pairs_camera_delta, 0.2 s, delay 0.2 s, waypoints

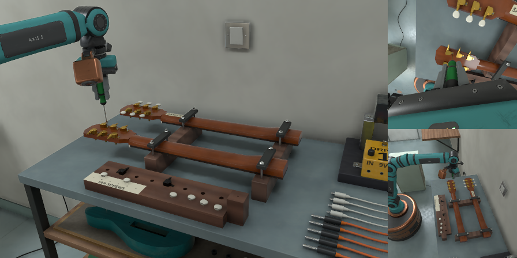R -286 -105 1108, 5 91 42, 100 -6 2, 20. Base. Camera 555, -4 -91 -42

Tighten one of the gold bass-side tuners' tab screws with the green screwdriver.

position x=+0 y=-4 z=-2 rotation rx=+0.6 ry=+6.3 rz=+3.5 grip=-19 | base forward=+0 left=+0 turn_left=+0.0
